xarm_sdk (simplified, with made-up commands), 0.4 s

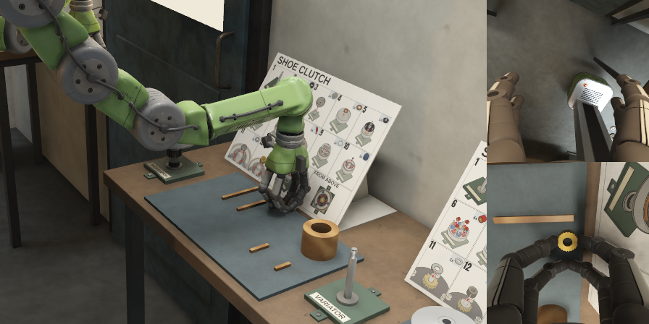R 605 -255 22, 0 0 -100, 100 0 0, 22, tips 18 -19 146, 18 19 146, -18 6 142, -18 -6 142. L 442 438 168, 0 0 -100, 34 -94 0, 126, tips 18 74 147, 18 -74 147, -18 -74 147, -18 74 147. Base. Camera -272 -1279 762, 54 73 -43, 82 -57 5
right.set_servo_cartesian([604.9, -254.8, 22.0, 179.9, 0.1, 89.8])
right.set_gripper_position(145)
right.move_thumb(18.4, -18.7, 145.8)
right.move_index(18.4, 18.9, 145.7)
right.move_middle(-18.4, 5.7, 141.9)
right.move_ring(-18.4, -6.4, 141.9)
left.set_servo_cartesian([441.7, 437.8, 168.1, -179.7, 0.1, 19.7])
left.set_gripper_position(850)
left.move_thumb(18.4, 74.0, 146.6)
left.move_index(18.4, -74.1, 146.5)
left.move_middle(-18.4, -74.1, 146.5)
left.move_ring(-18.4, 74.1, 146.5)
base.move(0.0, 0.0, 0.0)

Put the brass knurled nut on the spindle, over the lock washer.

right.set_servo_cartesian([603.3, -249.4, 41.9, 179.9, 0.2, 95.7])
right.set_gripper_position(45)
right.move_thumb(18.4, -5.3, 140.9)
right.move_index(18.4, -0.3, 138.7)
right.move_middle(-18.4, -0.5, 139.1)
right.move_ring(-18.4, 0.0, 139.2)
left.set_servo_cartesian([441.8, 437.7, 168.1, -179.8, 0.1, 19.7])
